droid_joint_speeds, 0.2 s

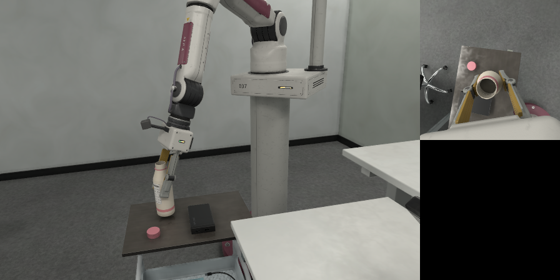R joints 0 65 93 -79 10 -77, 647 -50 631, 34 -17 -93, -45 -89 0, 50. Camera 1177 507 1016, -77 -55 -32, -56 82 -6

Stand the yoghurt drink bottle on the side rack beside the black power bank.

[0.00, 0.02, -0.02, -0.02, 0.00, 0.02, 0.68]
